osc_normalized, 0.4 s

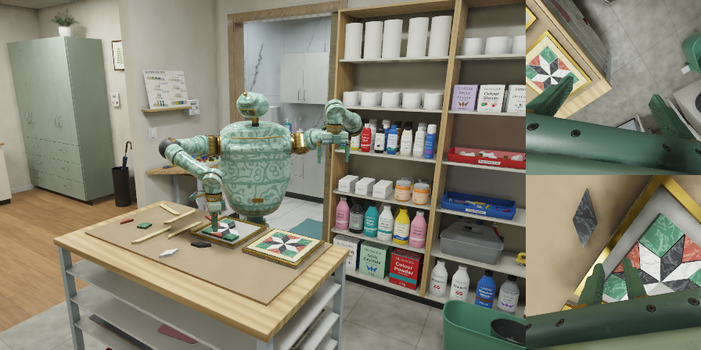R 521 -224 955, -1 0 -100, -99 -12 1, 27. L 481 286 1218, 0 0 -100, 0 100 0, 110. Base. Camera 1949 -208 1555, -96 13 -26, 13 99 0

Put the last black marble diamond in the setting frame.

[0.197, -0.310, -0.051, -0.006, -0.011, -0.017, 0.13, 0.000, 0.000, 0.000, 0.000, 0.000, 0.000, -1.00, 0.000, 0.000, 0.000]
